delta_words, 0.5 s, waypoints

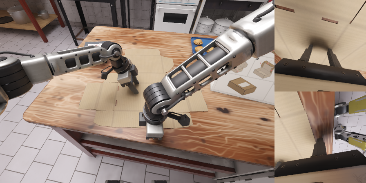R 50 462 180, 0 100 0, -2 0 -100, 0. L -6 456 391, 41 91 -1, 3 0 100, 50. Base. Head 0 52. Camera 473, 0 78 62, 100 0 0

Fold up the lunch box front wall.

R right 1 down 4 away 17 L left 4 down 15 tipaway 0 B500500500 E500500
